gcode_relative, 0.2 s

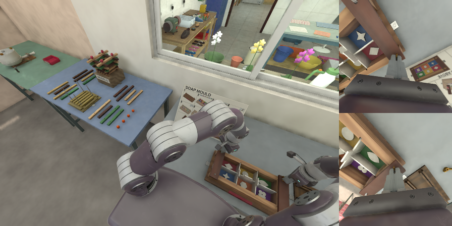R 423 -427 105, 0 0 -100, 85 -53 0, 3. L 425 -98 107, -1 0 -100, 69 73 0, 3. Base. Camera 8 33 839, 55 30 -78, 47 -88 0

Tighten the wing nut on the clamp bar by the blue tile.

T1 G91 G1 X0.0 Y0.0 Z0.0 A0.0 B0.0 C0.0 S0.0
T2 G91 G1 X0.3 Y-0.6 Z0.0 A0.0 B0.0 C-12.4 S0.4
